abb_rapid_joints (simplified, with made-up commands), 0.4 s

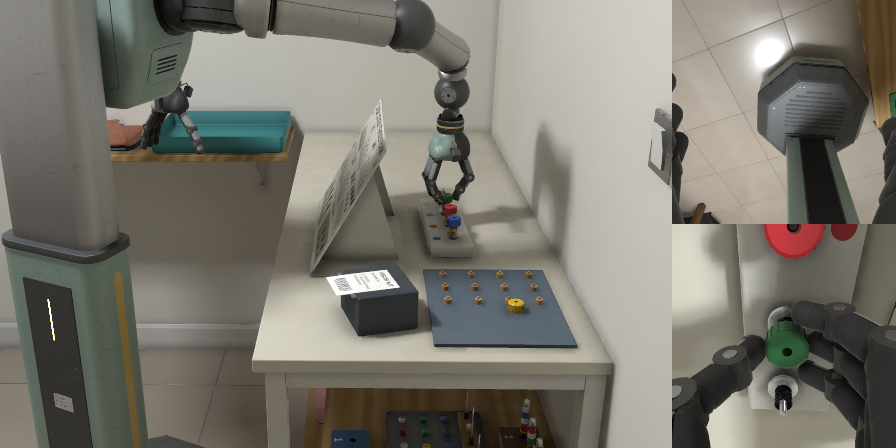R joints 76 57 -97 64 -70 1 -25, 544 -513 79, -1 0 -100, -54 84 0, 25, tips 0 -20 145, 23 14 145, 0 22 148, -23 15 145. L joints 95 36 -116 113 -67 -5 -105, 453 170 137, 0 0 -100, 0 -100 0, 126, tips 0 76 145, 23 -74 147, 0 -74 147, -23 -74 147. Torso joints 832. Base. Camera -1170 -1075 721, 83 41 -37, 44 -90 -1
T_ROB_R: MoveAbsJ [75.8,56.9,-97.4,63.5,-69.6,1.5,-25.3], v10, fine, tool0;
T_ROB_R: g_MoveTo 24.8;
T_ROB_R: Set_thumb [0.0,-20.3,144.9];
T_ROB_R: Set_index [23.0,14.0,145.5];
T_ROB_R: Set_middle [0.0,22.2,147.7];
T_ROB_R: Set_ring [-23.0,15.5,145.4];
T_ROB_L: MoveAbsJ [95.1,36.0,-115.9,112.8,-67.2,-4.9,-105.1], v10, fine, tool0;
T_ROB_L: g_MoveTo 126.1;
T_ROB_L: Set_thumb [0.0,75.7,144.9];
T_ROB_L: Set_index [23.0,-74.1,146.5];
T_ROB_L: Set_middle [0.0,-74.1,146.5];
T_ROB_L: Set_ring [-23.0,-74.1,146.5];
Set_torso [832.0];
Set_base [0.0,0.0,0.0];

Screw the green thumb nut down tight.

T_ROB_R: MoveAbsJ [69.7,57.1,-85.9,62.2,-73.2,-3.4,26.2], v150, fine, tool0;
T_ROB_R: g_MoveTo 9.4;
T_ROB_R: Set_thumb [0.0,-14.5,143.0];
T_ROB_R: Set_index [23.0,13.4,145.5];
T_ROB_R: Set_middle [0.0,12.7,145.7];
T_ROB_R: Set_ring [-23.0,14.9,145.5];
T_ROB_L: MoveAbsJ [95.1,36.0,-115.9,112.7,-67.2,-4.8,-105.2], v10, fine, tool0;
Set_base [-0.1,0.0,0.0];
